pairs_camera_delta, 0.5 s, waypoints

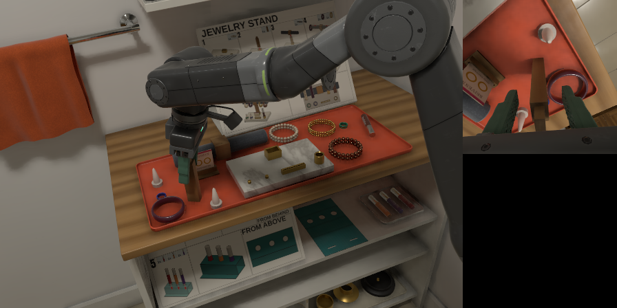R -91 32 827, -9 80 60, -19 57 -80, 52. Base. Camera 569, -11 -82 -56

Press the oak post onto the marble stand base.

position x=+0 y=+0 z=+0 rotation rx=+0.1 ry=+0.0 rz=+0.0 grip=-43 | base forward=+0 left=+0 turn_left=+0.0
